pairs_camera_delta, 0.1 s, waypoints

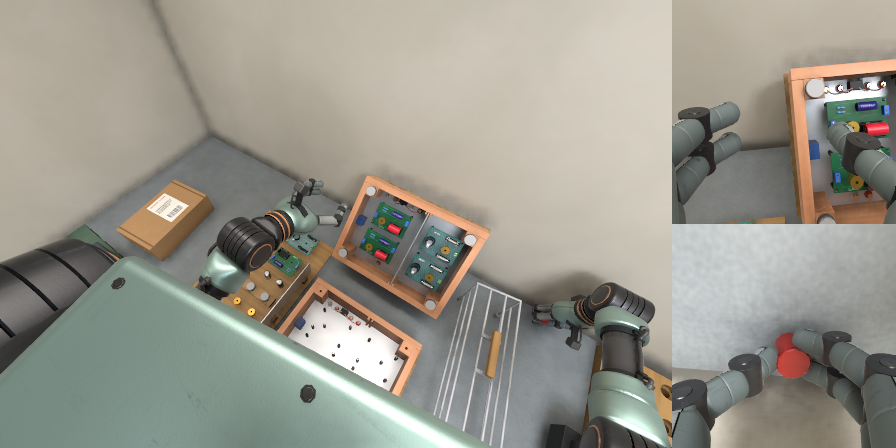R 579 268 761, 5 45 89, -91 -35 23, 9, tips 0 -11 144, 12 14 146, -12 18 146. L -15 -59 629, 57 -39 72, 76 59 -28, 59, tips 0 39 146, 12 -37 147, -12 -37 147. Base. Camera 1609, 0 -56 -83

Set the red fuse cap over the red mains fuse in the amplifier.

R: position x=+4 y=-22 z=-37 rotation rx=+0.1 ry=+0.5 rz=-0.3 grip=-9 thumb thumb_x=+0 thumb_y=+34 thumb_z=-24 index index_x=+0 index_y=-29 index_z=-16 middle middle_x=+0 middle_y=-33 middle_z=-18 | L: position x=+0 y=+0 z=-1 grip=+1 thumb thumb_x=+0 thumb_y=+0 thumb_z=+1 index index_x=+0 index_y=+0 index_z=+0 middle middle_x=+0 middle_y=+0 middle_z=+0 | base forward=+0 left=+0 turn_left=+0.0
